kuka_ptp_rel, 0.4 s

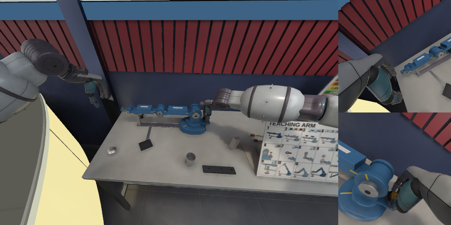R joints 110 50 -106 101 49 -57 71, 798 -224 966, 3 0 -100, 100 -5 3, 25, tips 20 35 153, 30 81 154, 6 80 154. L joints 74 70 -36 118 64 -84 39, 658 380 1174, 0 -1 -100, -100 0 0, 59, tips 22 -18 153, 30 -97 155, 6 -97 155. Torso joints 503. Base. Head 3 39. Camera 185 4 1483, 78 4 -63, 5 -100 0

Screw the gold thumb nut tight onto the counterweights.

R: PTP_REL {A1 1.86, A2 1.89, A3 -2.00, A4 -1.78, A5 9.74, A6 11.81, A7 -22.36}
R: GRIP(23.8)
R: SET_thumb({thumb_x 1.6, thumb_y -1.0, thumb_z 0.1})
R: SET_index({index_x 0.0, index_y -3.1, index_z 0.0})
R: SET_middle({middle_x 0.0, middle_y -2.2, middle_z -0.1})
L: PTP_REL {A1 0.22, A2 0.10, A3 0.20, A4 0.14, A5 0.16, A6 -0.15, A7 0.02}
L: GRIP(58.5)
SET_torso({t1 -1.4})
